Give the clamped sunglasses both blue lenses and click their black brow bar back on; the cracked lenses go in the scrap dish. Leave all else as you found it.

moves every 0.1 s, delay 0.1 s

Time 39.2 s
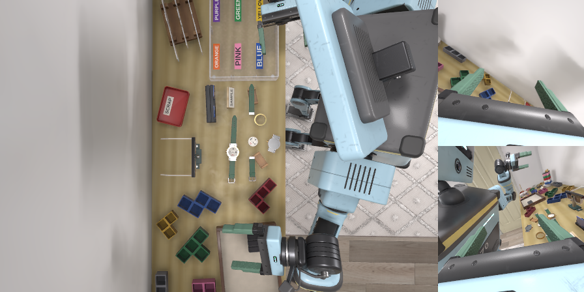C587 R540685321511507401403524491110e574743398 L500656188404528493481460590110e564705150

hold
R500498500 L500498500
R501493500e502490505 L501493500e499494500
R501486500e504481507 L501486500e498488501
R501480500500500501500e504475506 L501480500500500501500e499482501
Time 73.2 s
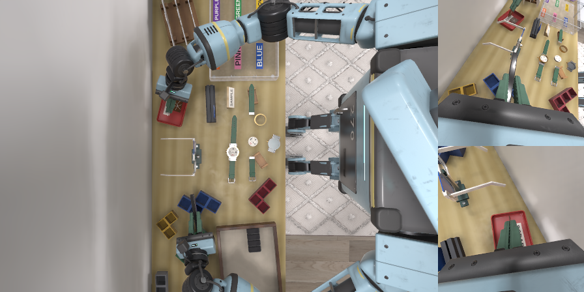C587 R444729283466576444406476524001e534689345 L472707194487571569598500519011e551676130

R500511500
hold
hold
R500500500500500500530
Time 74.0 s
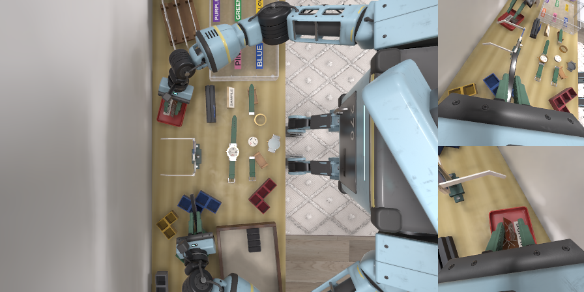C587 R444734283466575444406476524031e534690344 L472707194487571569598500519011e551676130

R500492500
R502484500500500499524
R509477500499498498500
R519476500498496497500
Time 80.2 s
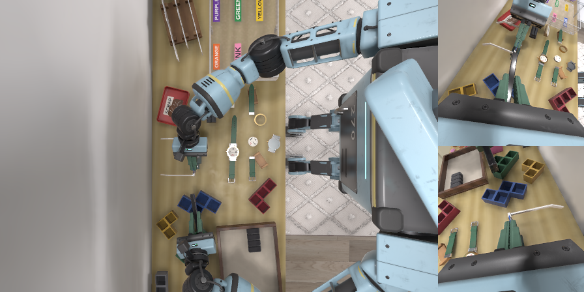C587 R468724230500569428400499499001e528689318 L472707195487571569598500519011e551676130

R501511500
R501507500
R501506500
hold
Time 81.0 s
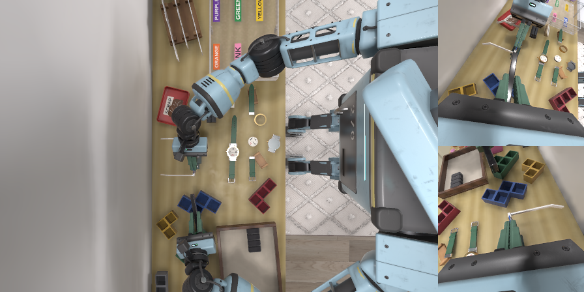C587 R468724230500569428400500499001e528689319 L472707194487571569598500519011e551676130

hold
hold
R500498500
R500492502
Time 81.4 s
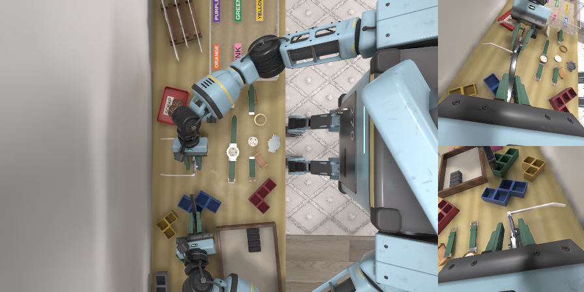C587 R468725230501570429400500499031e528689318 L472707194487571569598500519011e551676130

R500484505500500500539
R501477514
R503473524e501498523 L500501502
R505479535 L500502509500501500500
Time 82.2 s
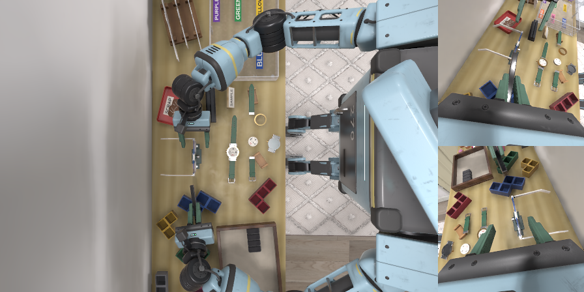C587 R471712250500570429400500500070e531688337 L471708202489571570599500516011e548677134

R509492547 L497508549500506500500
R508492547 L496508550500506500500
R508492547 L496508549500505500500
R508493545 L496508547500505501500
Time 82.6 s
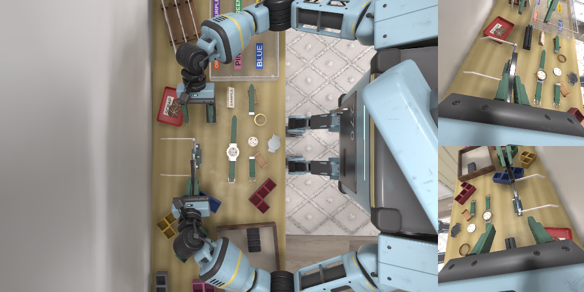C587 R475708274500570429400500500070e537688353 L469712225496571571600499507011e539681146

R507494540 L497509543500505501500
R505495530 L498513531500503500500
R504497519 L499516518500502500500
R502498509 L499515507
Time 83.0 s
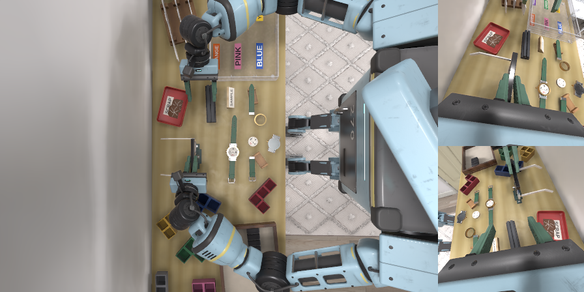C587 R477706289500570429400500500070e543685364 L468717241499571571600500501011e532683159

L500512501
L500510499
L500508499
L500505500
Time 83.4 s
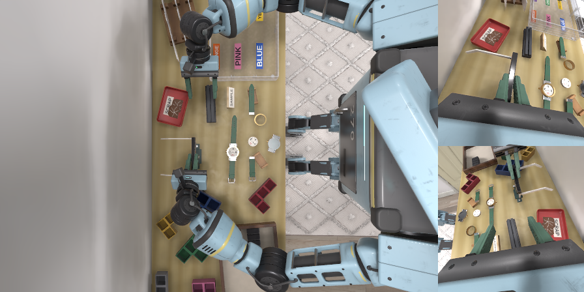C587 R478705291500570429400500500070e544685366 L468722242500571571600500500011e533685161

hold
hold
L500509500
L500515500
L500521500
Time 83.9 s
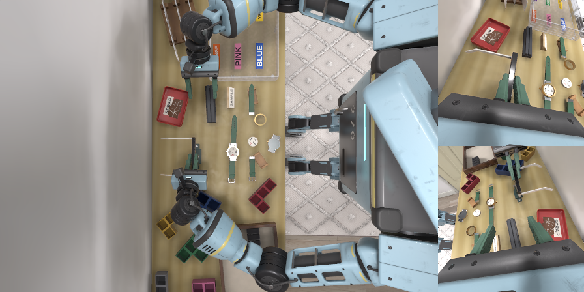C587 R478705291500570429400500500070e544685365 L468722242500570571600500500011e533685162

L501526500
L500528500
L500527499
L500518499
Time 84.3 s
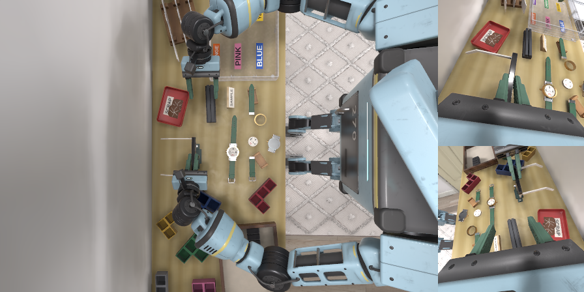C587 R478705290500570429400500500070e544685365 L468723242499568573600501500012e533686162

L500506499
L500500499
L500495499
L500493499
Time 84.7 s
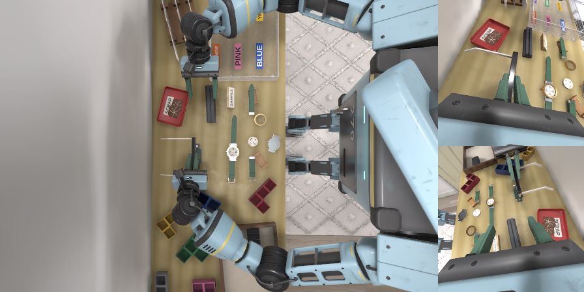C587 R478706291501570429400501500070e544685366 L468724242500569572600500501011e533686162

hold
hold
hold
L500493499500500500533
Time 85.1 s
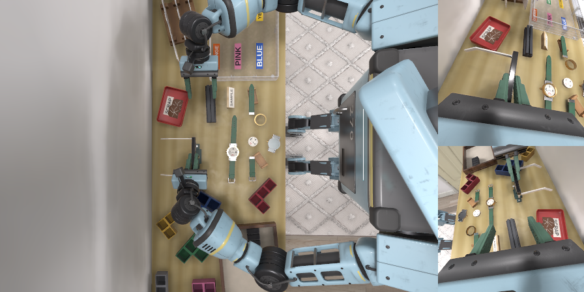C587 R477705291500570429400500500070e544685366 L468724242500571571600500501011e533686162

hold
hold
R500503500500500500500
hold
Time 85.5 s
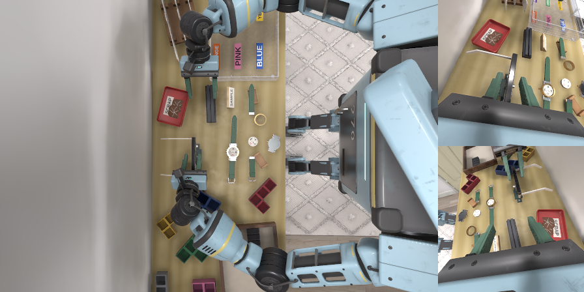C587 R478705291500570429400500500070e544685365 L468721242499570571600500501043e533685161

hold
L501499500
L501492497
L500483493500500500525
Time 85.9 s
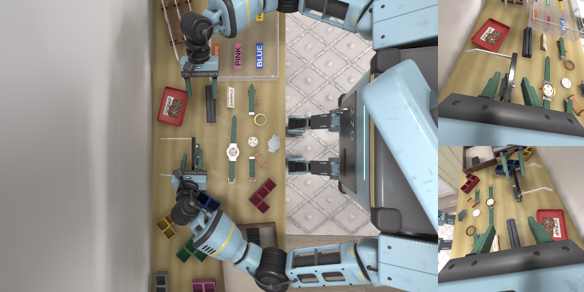C587 R477705291500570429400500500070e544685366 L468722242500571571600500501044e533685161

L502472485
L506464478
L509461475
L511464475
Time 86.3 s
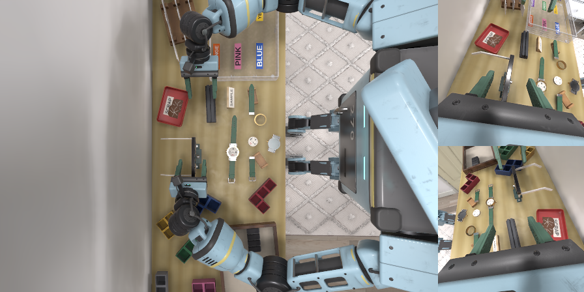C587 R477705291500570429400500500070e544685366 L469713237499571571600500501069e533680155

L508472481
L505481487
L503492494
hold
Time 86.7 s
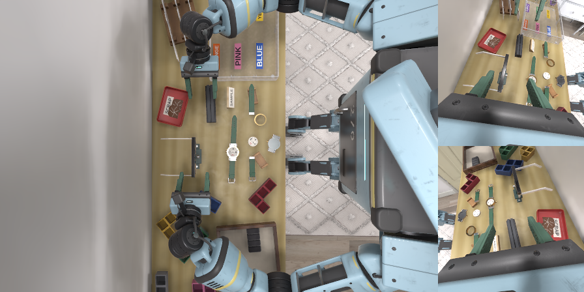C587 R477705291500570429400500500070e544685366 L473698228499571571600500501069e536676147

hold
hold
hold
hold
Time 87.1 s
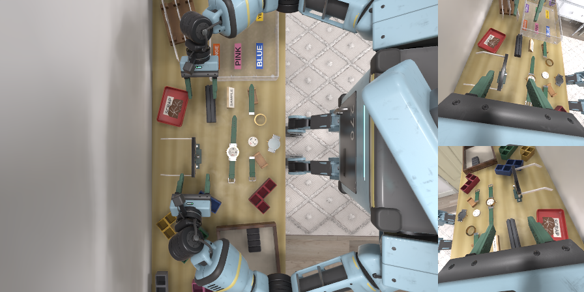C587 R477705291500570429400500500070e544685366 L473697227500571571600500501069e536675147

L500500500
hold
hold
hold
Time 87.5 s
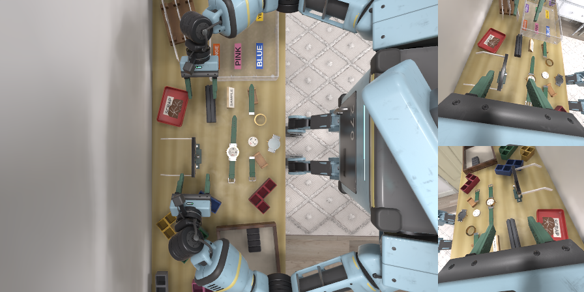C587 R477705291500570429400500500070e544685366 L473697227500571571600500501069e536675147

done
